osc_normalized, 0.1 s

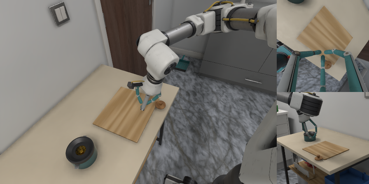R 419 -150 125, 30 -6 -95, 29 -94 15, 11, tips 0 -13 196, 10 6 195, -10 6 195. Camera 157 227 680, 42 -56 -72, -83 -56 -5

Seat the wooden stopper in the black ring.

[-0.049, -0.131, -0.020, 0.000, -0.006, -0.003, 0.60, 0.000, 0.000, 0.000, 0.000, 0.000, 0.000, 0.000, 0.000, 0.000]
